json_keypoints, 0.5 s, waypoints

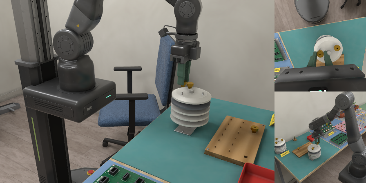R 501 18 186, 0 0 -100, 14 99 0, 23. Base. Camera 745 -754 480, -44 81 -39, 88 47 0
{"arm": {"points": [501.1, 17.6, 306.3, 498.5, -3.7, 186.3, 504.4, 39.4, 186.4]}, "base": [0.0, 0.0, 0.000]}

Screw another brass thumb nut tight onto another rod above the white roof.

{"arm": {"points": [501.2, 16.0, 284.0, 500.2, 6.1, 164.0, 503.0, 26.2, 164.0]}, "base": [-0.1, 0.0, 0.000]}
